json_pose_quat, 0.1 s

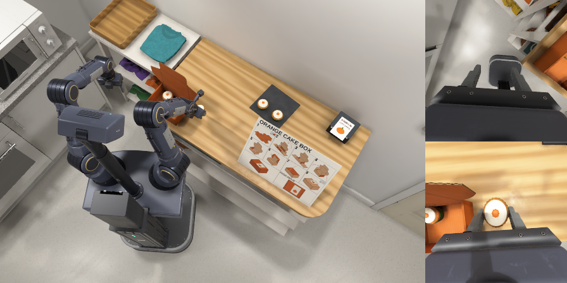R 398 -276 117, 38 -23 -90, -52 -85 0, 52. L 481 165 137, 0 0 -100, 0 -100 0, 66. Base. Camera -402 -407 1671, 38 3 -93, 7 -100 0
{"right": {"position": [0.398, -0.276, 0.117], "rotation": [0.063, 0.937, -0.264, 0.218], "gripper": 0.052}, "left": {"position": [0.481, 0.165, 0.137], "rotation": [0.001, 1.000, 0.000, -0.002], "gripper": 0.066}, "base": [0.000, 0.000, 0.000]}

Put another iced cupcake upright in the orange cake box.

{"right": {"position": [0.430, -0.223, 0.117], "rotation": [0.061, 0.939, -0.257, 0.219], "gripper": 0.050}, "left": {"position": [0.481, 0.166, 0.137]}}
